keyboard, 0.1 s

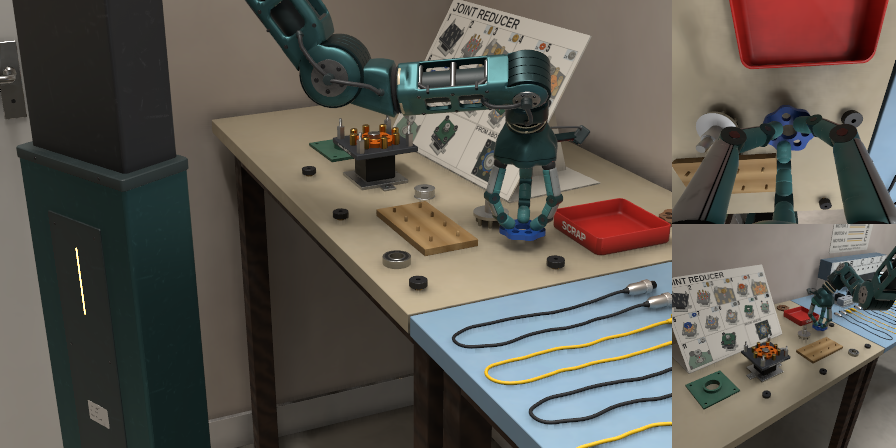R 266 586 1440, 1 100 0, -22 0 -98, 19, tips 0 -11 151, 19 11 152, -19 11 152. Base. Camera 1477, -1 38 93, 100 3 0

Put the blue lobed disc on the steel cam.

> a14 r11 w11 x15
